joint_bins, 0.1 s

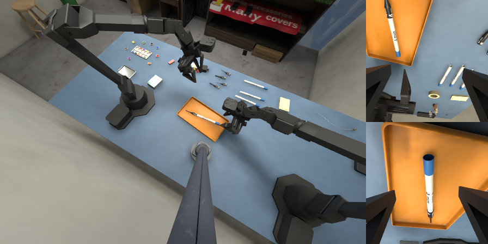R joints 69 13 108 23 34 -47, 191 -12 74, -4 49 -87, -99 -16 -4, 58. L joints 42 -18 119 25 58 -49, 260 191 199, 3 -52 -86, 99 14 -5, 66. Camera -113 30 642, 30 20 -93, 54 -84 0

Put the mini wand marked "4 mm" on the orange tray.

125 119 128 125 137 130 253 128 128 128 128 128 128 255
